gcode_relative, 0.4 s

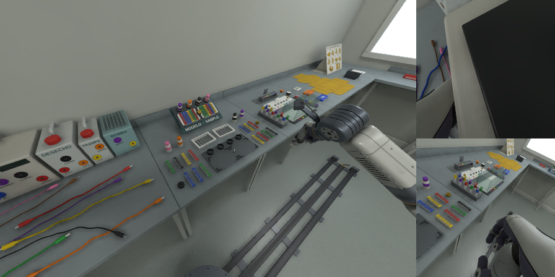R 529 -340 195, 19 22 -96, 74 -67 0, 13, tips 18 27 107, 18 67 107, 6 44 74, -10 40 66, -22 39 60. L 336 851 36, 31 -7 -95, 62 -74 26, 13, tips 17 -27 106, 17 -67 108, 7 -44 73, -10 -41 63, -22 -39 56. Base. Head 0 43. Camera 133 0 581, 73 0 -68, 0 -100 0

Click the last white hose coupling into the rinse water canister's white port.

T2 G91 G1 X-11.0 Y-4.4 Z15.2 A0.0 B0.0 C-0.8 S12.8
T2 M100 (ring) -0.5 -0.2 2.2
T2 M100 (little) 0.9 0.1 1.4
